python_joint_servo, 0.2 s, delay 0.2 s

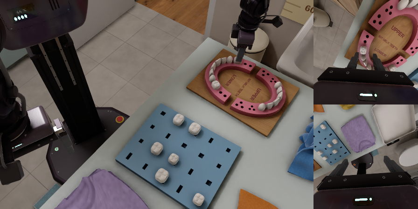R joints 134 21 -124 93 -74 39 155, 487 -133 332, 1 1 -100, 1 -100 -1, 110. L joints 72 101 -94 94 -68 2 -46, 285 564 87, 0 0 -100, 77 -64 0, 42. Torso joints 790. Base. Camera 788 -42 831, -50 27 -82, 49 87 -1
right.servo_j([2.336, 0.374, -2.157, 1.630, -1.283, 0.686, 2.707])
right.gripper.move(0.110)
left.servo_j([1.255, 1.755, -1.640, 1.647, -1.195, 0.035, -0.804])
left.gripper.move(0.042)
torso.move(0.790)
base.move(0.000, 0.000, 0.000)

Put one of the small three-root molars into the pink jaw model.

right.servo_j([2.333, 0.368, -2.158, 1.624, -1.283, 0.687, 2.706])
left.servo_j([1.270, 1.644, -1.574, 1.787, -1.282, -0.032, -0.331])
